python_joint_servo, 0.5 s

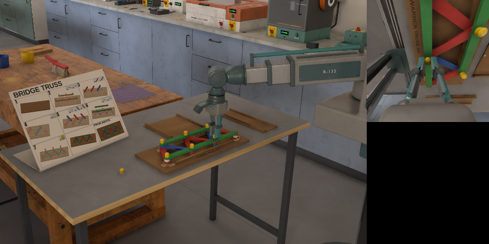R joints -47 84 60 60 0 -84 -43, 445 421 72, 0 0 -100, 100 0 0, 14. Torso joints 671. Base. Camera -697 1589 790, 69 -61 -38, -66 -75 1
arm.servo_j([-0.818, 1.465, 0.060, 0.060, -0.002, -1.465, -0.750])
arm.gripper.move(0.014)
torso.move(0.671)
base.move(0.000, 0.000, 0.000)

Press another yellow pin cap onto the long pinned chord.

arm.servo_j([-0.818, 1.440, 0.062, 0.062, -0.002, -1.440, -0.751])
arm.gripper.move(0.000)
